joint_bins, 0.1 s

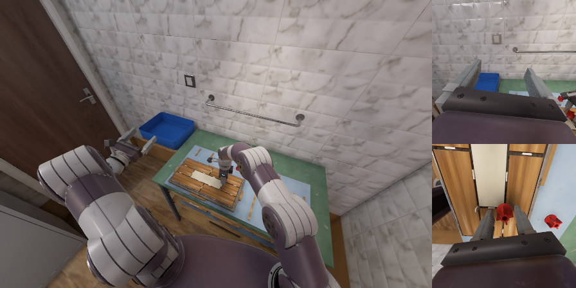R joints -30 53 19 64 0 43 120, 495 61 80, 0 0 -100, 100 0 0, 45. L joints 60 -5 61 89 -70 -82 -160, 443 431 400, 98 -16 7, -14 -97 -21, 94. Torso joints 766. Base. Camera 23 18 826, 70 14 -70, 19 -98 0

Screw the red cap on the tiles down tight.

128 128 128 128 128 128 87 121 128 128 128 128 128 128 128 255 128 128 128 128
